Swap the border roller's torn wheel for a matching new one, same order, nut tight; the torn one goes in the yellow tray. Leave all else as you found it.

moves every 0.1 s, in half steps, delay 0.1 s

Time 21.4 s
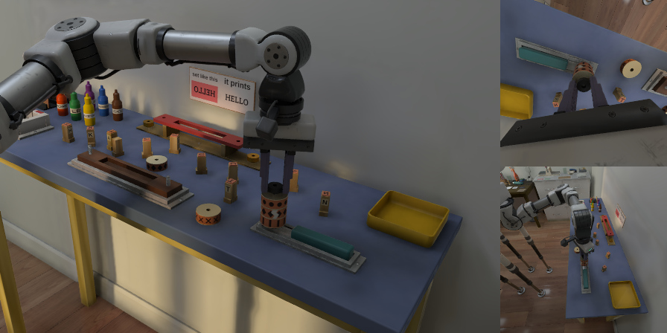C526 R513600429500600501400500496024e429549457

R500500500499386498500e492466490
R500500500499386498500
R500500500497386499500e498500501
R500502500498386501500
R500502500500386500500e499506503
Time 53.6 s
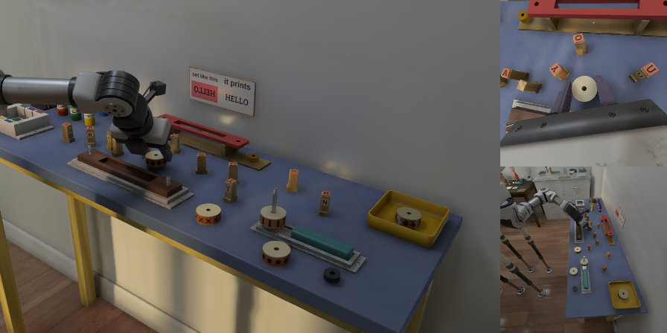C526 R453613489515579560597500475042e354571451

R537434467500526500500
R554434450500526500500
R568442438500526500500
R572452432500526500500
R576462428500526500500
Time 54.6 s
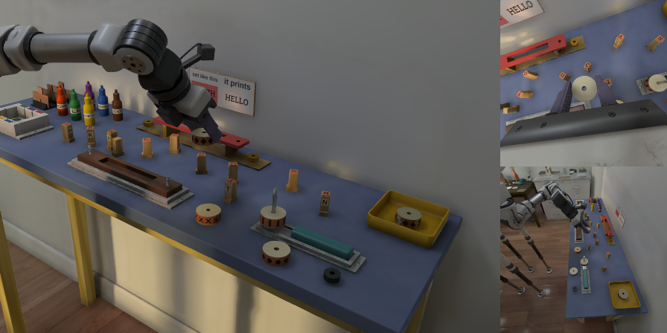C526 R484589460540579547576500435042e376557459

R580490423500526500500
R580494423500526500500
R580500424500526500500
R577508426499526498500
R562518438499526498500
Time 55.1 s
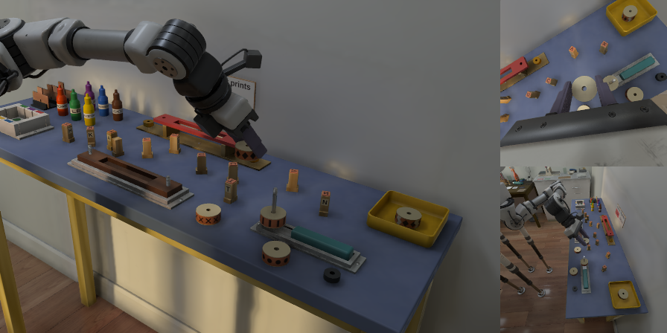C526 R506587440549579537559501419042e399553462

R546528452499526498500
R525534476500516500500
R510534492
R499522498
R498508501
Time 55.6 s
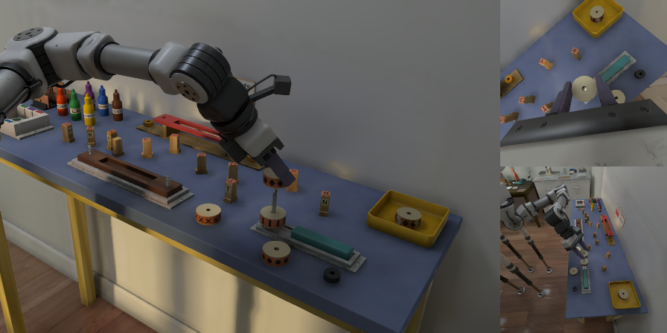C526 R516594430555579528545501411042e409556462

hold
hold
R500500500
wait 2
R500502500
R500506500
R500512500
R500518500
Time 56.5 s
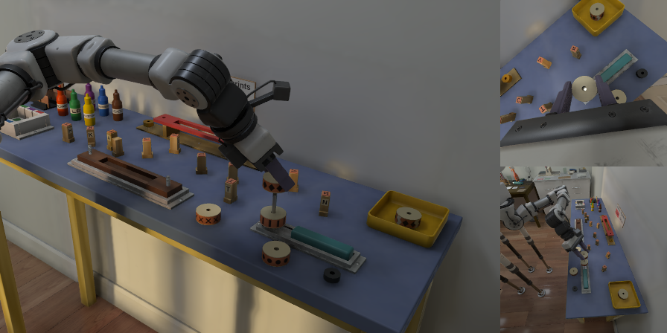C526 R516595430555579528545500411042e409557462

R500524500
R498530501
R498530501
R501530502
R500528500
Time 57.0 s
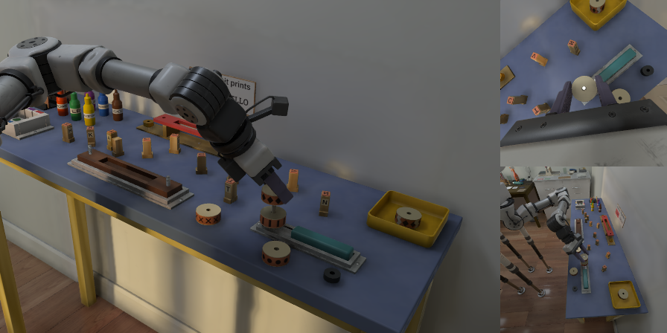C526 R516602430555579528545500411042e409560463

R500526500
R500520500
R500514500500500500527
hold
hold
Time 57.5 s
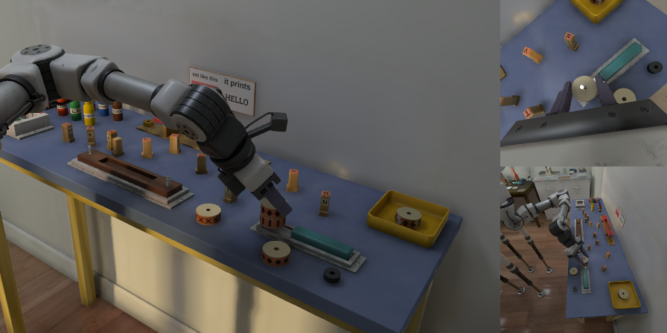C526 R516608430555579528545500411042e409564463

hold
hold
R500500500
hold
hold
R500478500
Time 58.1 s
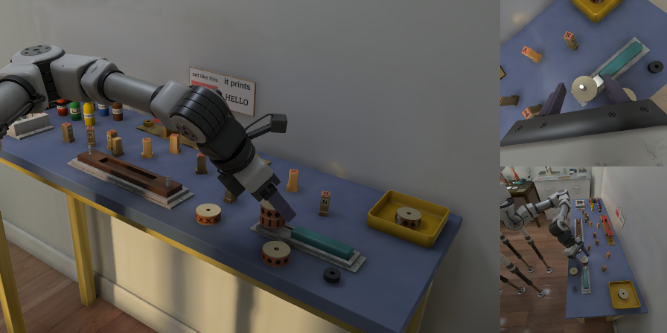C526 R516608430555579528545501411069e409564463

R500456500
R500436500
R500432496
R501450480500490500500
R500476461498480501500
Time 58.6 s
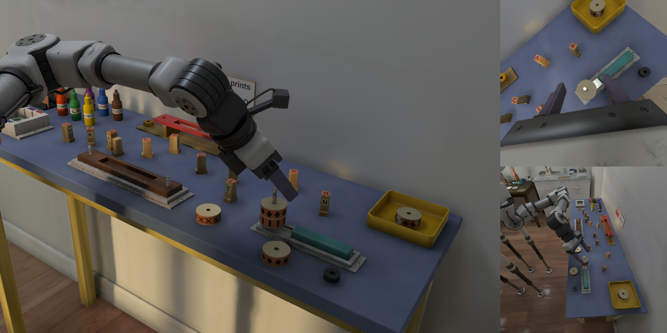C526 R516596430555579528545500411069e409558462

R501504442498476501500
R502526433500474500500
R501548435500474500500
R501560446500474500500
R499562468500476500500
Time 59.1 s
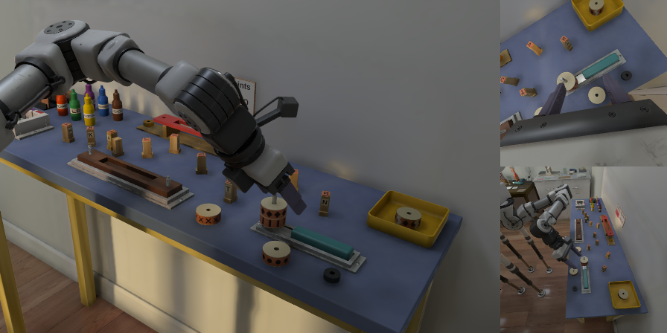C526 R517598416548579538562500422069e426552458

R499554485500478500500
R498534494500484500500
hold
hold
hold
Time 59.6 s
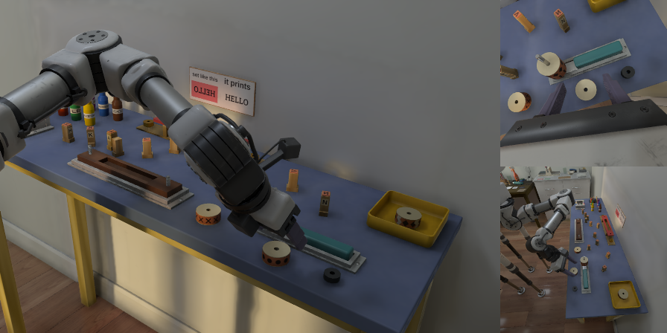C526 R516609411542579546574500433069e437554455

hold
R499522503
R499540503498500501500
R499542503
R500528500
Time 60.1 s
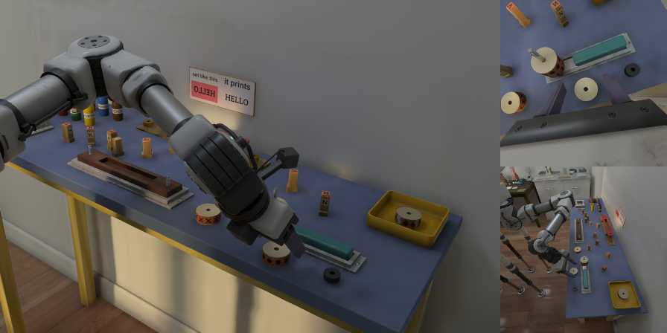C526 R516614412541579545574500433069e437557455

R499516498
hold
hold
R500498500500500500470
hold
hold
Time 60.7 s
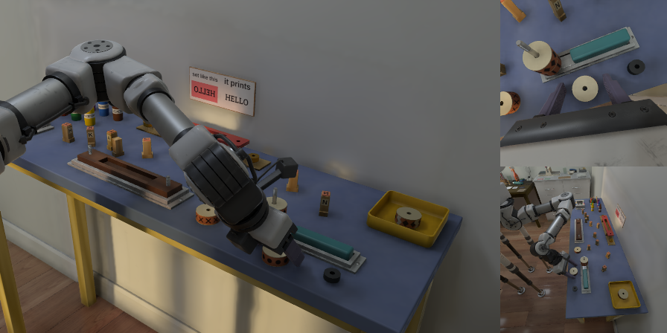C526 R516617412541579545574500433069e437559455

hold
hold
hold
hold
hold
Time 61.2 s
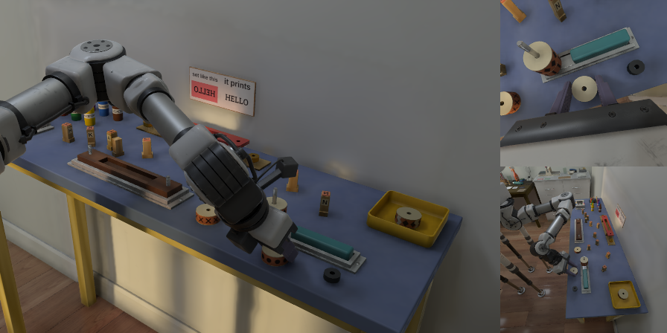C526 R516617412541579545574500433043e437559455

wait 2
R500482500
R500462500500502500500
R502446499500508500500
R501442502500516500500
R502430510502520499500
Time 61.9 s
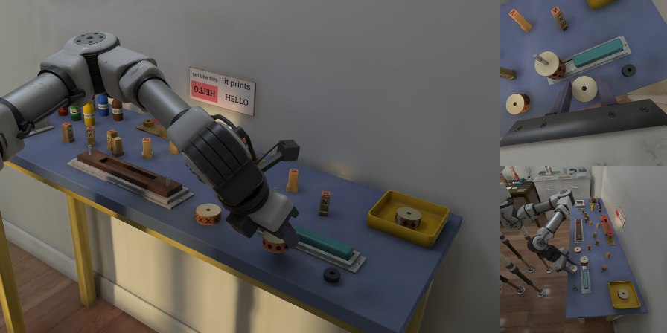C526 R516609412543579543571500430043e435555456

R503420518502520499500
R502418529500520500500
R499426543500520500500
R499444560500522500500
R499466571500520500500
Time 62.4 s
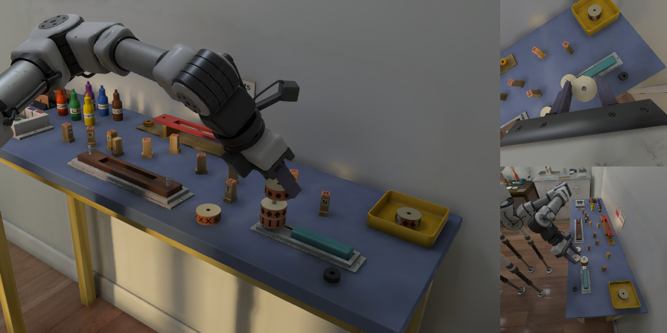C526 R516589419550579535557500418043e422549458

R499500560500520500500
R500526540502518499500
R501540519502512499500
R500538506
R500524500
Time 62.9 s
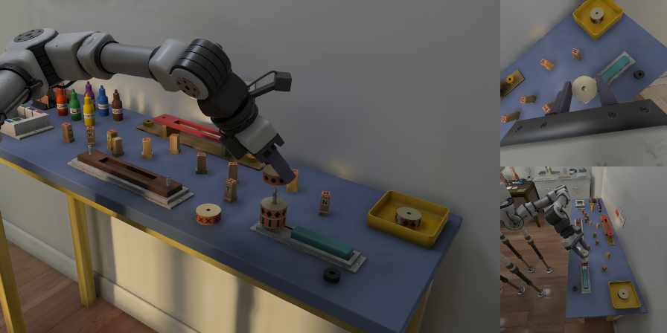C526 R516593430555579527544500410043e409556462

hold
hold
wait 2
R499502498
R499506498
R500512500
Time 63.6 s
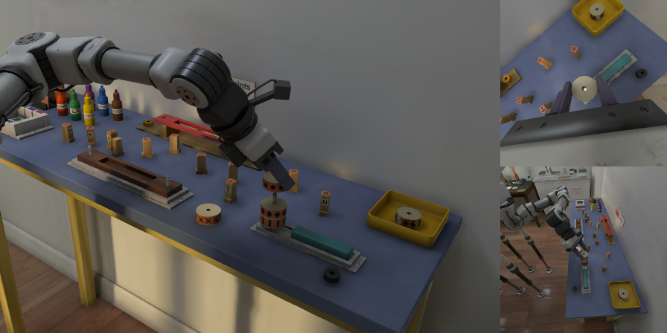C526 R516595430555579528545500410043e409558462

R500518500
R500522500
R500524500
R498524501
R498520501
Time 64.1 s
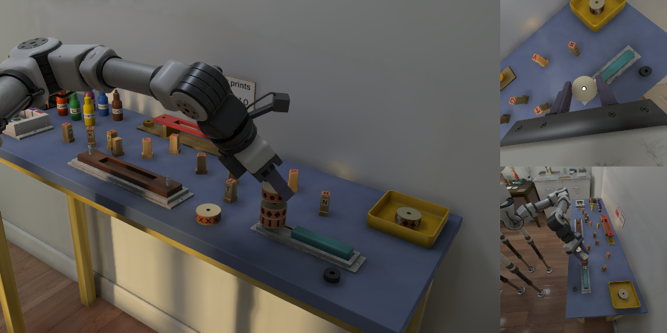C526 R516600430555579528544501410043e409560463

R500516500
R500512500498500501526
hold
R500502500500500500500
hold
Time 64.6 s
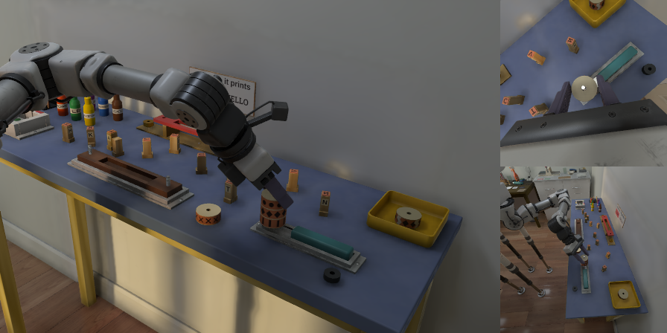C526 R516603430555579527545500410055e409562463

hold
hold
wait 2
R500484500
R500470500
R500458500
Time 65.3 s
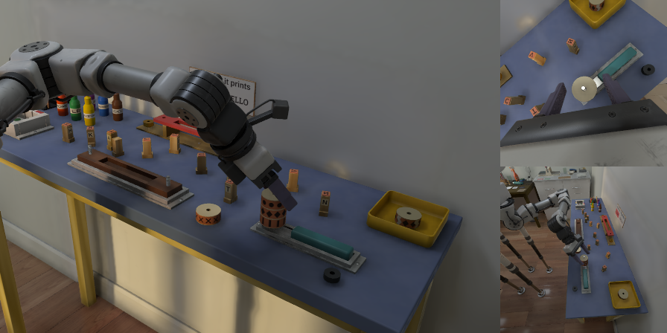C526 R516601430555579527544500410069e409562463

R501456497499500503478
R512460481492496512500
R523470459485490523500
R539490434481488529500
R552508416480486531500
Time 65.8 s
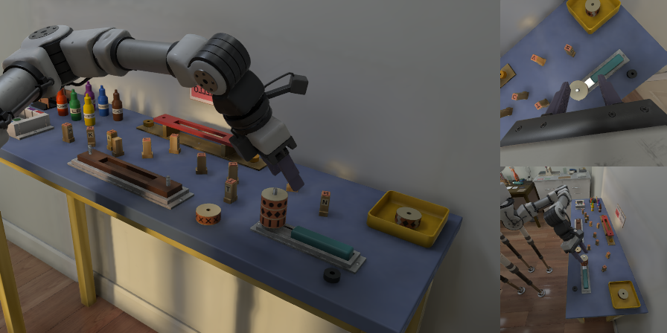C526 R519592425544586523549499413047e416555461

R556526410482486531500
R553540414482488531500
R546556423482488531500
R538568432479488529500
R526572451479488529500
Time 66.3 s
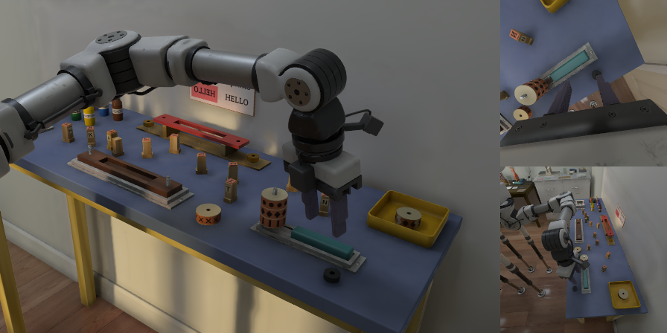C526 R533602403516598510559499419047e448553449

R511566472483488528500
R502540489489492517500
R500514496
R500500500
hold
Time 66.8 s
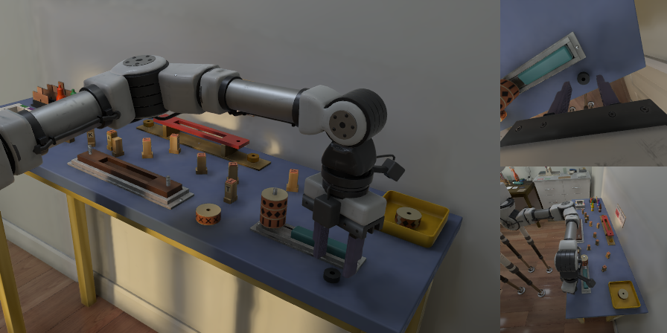C526 R535613397500600500564500424047e458561443

hold
R500516500
R498530501
R498532501
R500522500500502500500
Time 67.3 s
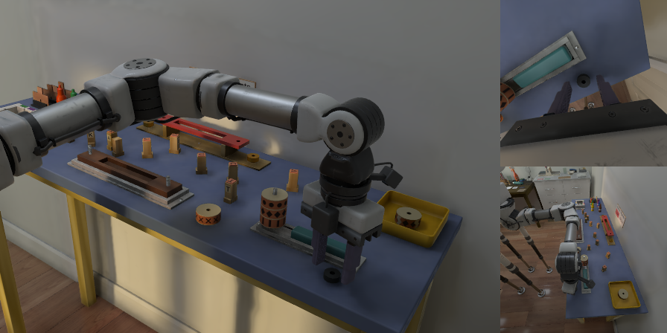C526 R535617397500600500564500423047e458562443

R500512500
hold
hold
R500498500500500500474
hold
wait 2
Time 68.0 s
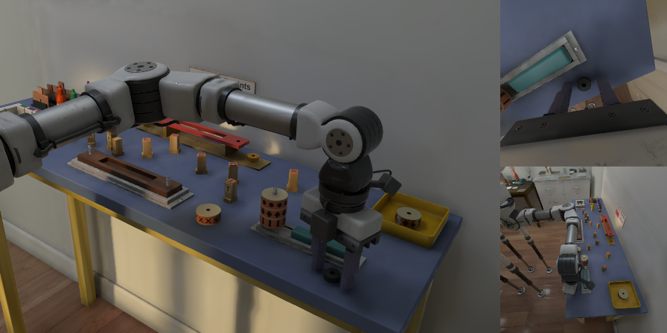C526 R535619397500600500564500423047e458564444

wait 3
R500500500500500500497
R500500500500500500497
R500500500500500500497
R500500500500500500497
hold
hold
R500500500500500500497
R500500500500500500497
R500500500500500500497
R500500500500500500497
R500490500500500500497
R500472500500500500497
R499450503500492500497
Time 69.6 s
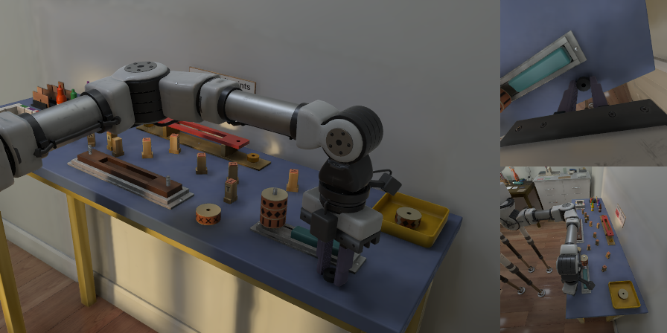C526 R535619397500600500564500423024e458564443

R496436506500476500500
R486424520498466501500e481466507
R473418542500462500500e466464517
R460420562500462500500
R449432575500462500500
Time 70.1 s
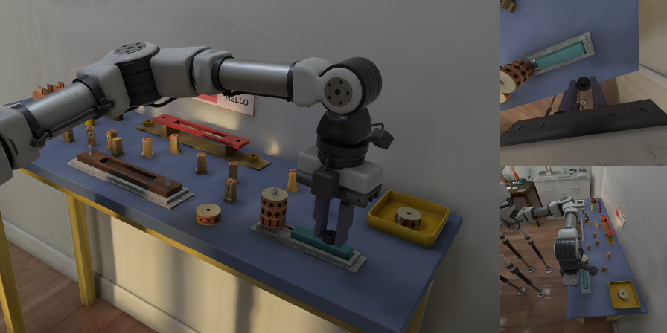C526 R532601402500600500579500438024e454555445

R442452584498462501500
R439470592499462503497
R443490586501462502497
R455512568501462502497
R471528543500470500497
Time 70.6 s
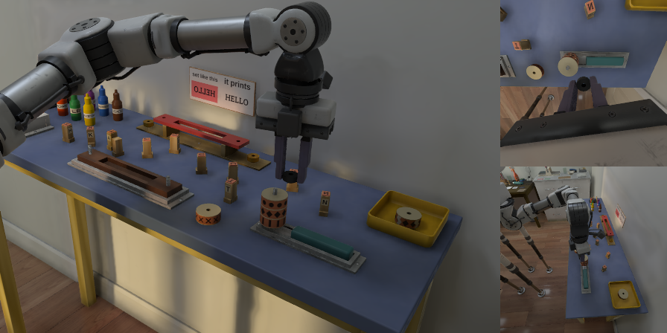C526 R517590423500600500595500469024e435549454

R486536520500486500497
R496530506501496502497
R502516499501500502497
Re503508501
hold
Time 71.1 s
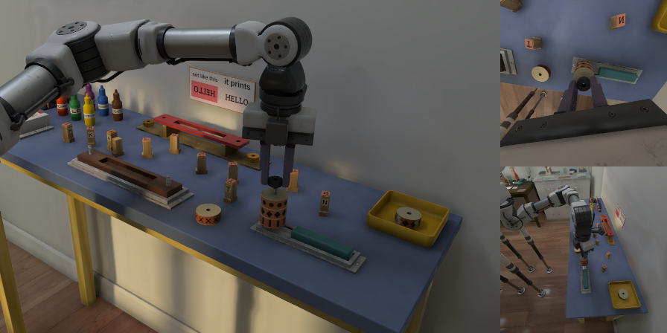C526 R513597429500600500598500482024e429552457

hold
hold
hold
R500504500
R500508500
R500510500
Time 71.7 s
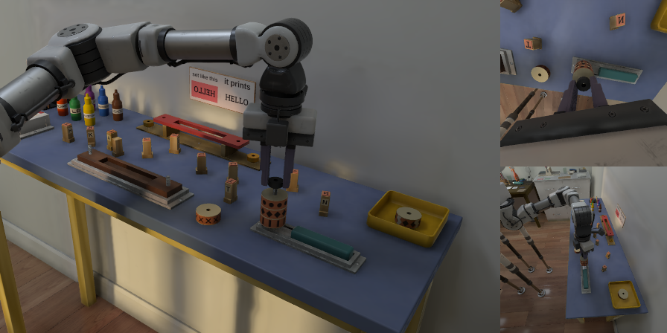C526 R513597429500600500598500482024e430553457

R500510500500500500497
R500512500500500500497
R500510500500500500497
hold
hold
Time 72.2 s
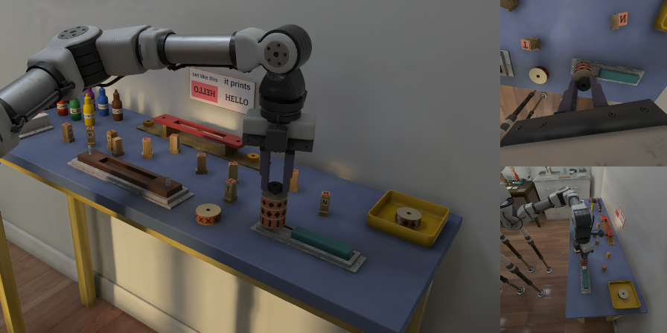C526 R513599429500600500598500482024e430554457

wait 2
R500504500500544500500
R500504500500588500500
R500502500500608500500
R501502502500610500500
R499502503500610500500e496492500
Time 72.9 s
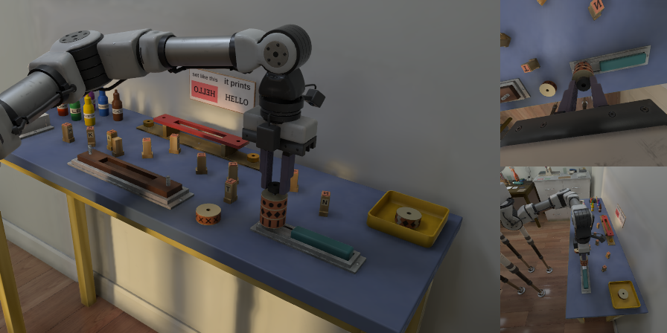C526 R513599429500600500578500438024e430556458

R499502503502610499500
R499502503502610499500
R501502502502610499500
R501502502502610499500e497492499
R501502502502610499500
